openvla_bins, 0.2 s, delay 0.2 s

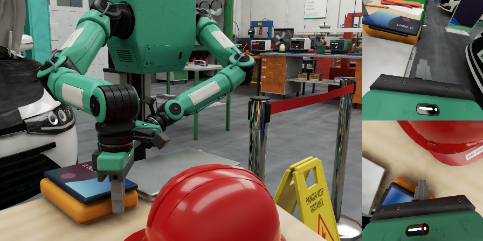R -125 171 738, -1 98 22, -7 22 -97, 0. L -168 91 1051, -64 55 -54, -71 -15 69, 0. Camera 1109, 0 -98 -22

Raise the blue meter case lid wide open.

119 126 138 128 128 128 0 128 128 128 128 128 128 1
